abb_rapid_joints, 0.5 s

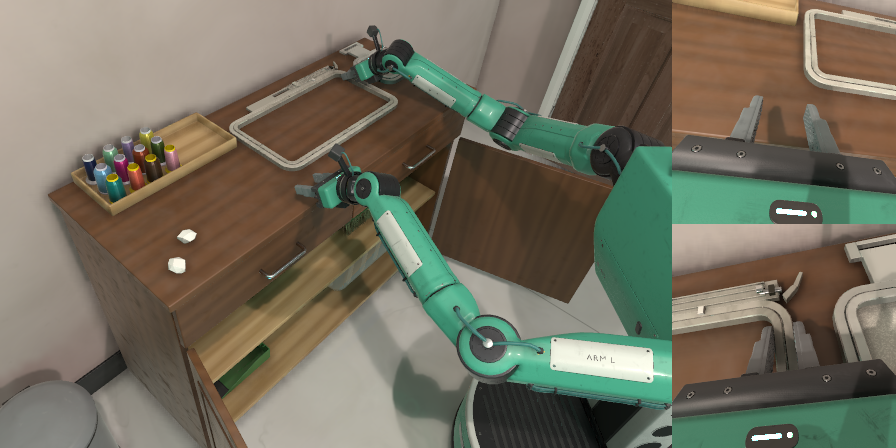R joints 20 60 15 70 -149 59 20, 585 -891 816, 56 -57 -60, -71 -71 1, 23. L joints 72 -16 -70 57 -147 44 32, 721 -343 852, 62 -63 -47, -72 -70 -1, 48. Torso joints 447. Camera 765 570 1652, -9 -70 -71, -100 6 6
T_ROB_R: MoveAbsJ [20.4,60.0,14.6,69.5,-149.4,59.4,19.9], vmax, fine, tool0;
T_ROB_R: g_MoveTo 22.5;
T_ROB_L: MoveAbsJ [72.2,-15.9,-70.5,57.4,-147.0,43.7,32.1], vmax, fine, tool0;
T_ROB_L: g_MoveTo 48.1;
Set_torso [446.9];

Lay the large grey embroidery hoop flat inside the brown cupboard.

T_ROB_R: MoveAbsJ [11.5,59.7,21.0,77.9,-149.7,62.4,23.2], vmax, fine, tool0;
T_ROB_R: g_MoveTo 0.0;
T_ROB_L: MoveAbsJ [73.8,-15.2,-73.1,57.4,-145.4,42.6,34.1], vmax, fine, tool0;
